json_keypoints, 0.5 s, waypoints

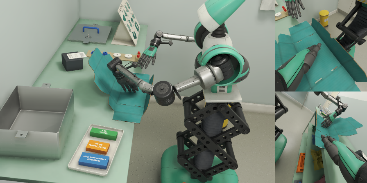R 379 -313 844, 6 16 -99, 38 91 17, 29, tips 56 104 74, 27 143 97, 4 153 102, -18 145 97, -39 121 88. L 462 90 857, -32 42 -85, 24 90 36, 29, tips 56 -104 74, 26 -144 97, 5 -152 103, -18 -146 96, -40 -123 85. Base. Camera 387 1567 1814, 3 -85 -53, -99 -7 7
{"right": {"points": [371.7, -332.6, 961.8, 369.4, -335.6, 839.3, 388.2, -290.8, 847.8], "thumb": [55.8, 103.7, 74.2], "index": [26.8, 142.9, 97.3], "middle": [4.4, 153.0, 101.6], "ring": [-18.0, 144.7, 97.4], "little": [-39.3, 120.5, 88.3]}, "left": {"points": [499.8, 39.2, 958.7, 467.9, 111.8, 865.4, 456.1, 67.7, 847.9], "thumb": [55.5, -104.1, 74.3], "index": [26.5, -143.8, 96.9], "middle": [5.0, -152.1, 103.3], "ring": [-18.1, -146.1, 96.3], "little": [-39.8, -122.7, 85.0]}, "base": [0.0, 0.0, 0.000]}

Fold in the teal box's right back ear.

{"right": {"points": [490.4, -334.2, 940.3, 485.7, -332.0, 817.8, 501.3, -286.0, 828.1], "index": [26.7, 143.6, 96.6], "ring": [-18.0, 144.6, 97.5], "little": [-39.7, 122.6, 85.1]}, "left": {"points": [499.0, 35.1, 946.9, 466.1, 113.1, 858.6, 454.2, 70.6, 838.7], "thumb": [55.5, -104.3, 74.3], "index": [26.4, -143.8, 97.0], "middle": [-3.1, -151.6, 103.1], "ring": [-18.0, -139.3, 103.3], "little": [-40.6, -123.1, 84.6]}, "base": [0.0, 0.1, 0.000]}
